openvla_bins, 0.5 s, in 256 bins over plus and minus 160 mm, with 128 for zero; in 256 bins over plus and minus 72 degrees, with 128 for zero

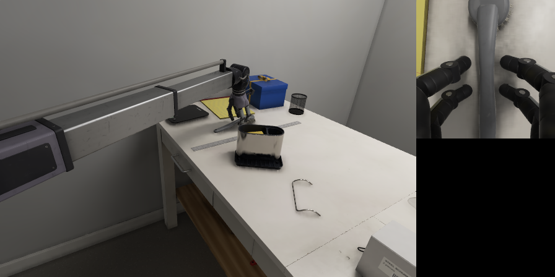R 150 -95 1226, 8 74 67, 58 51 -63, 31, tips 19 -23 147, 18 24 146, -18 24 146, -18 -25 146. Camera 1394, 2 -88 -48

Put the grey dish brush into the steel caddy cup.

128 128 127 128 128 128 30 128 134 128 128 122 128 128 122 128 128 134 128
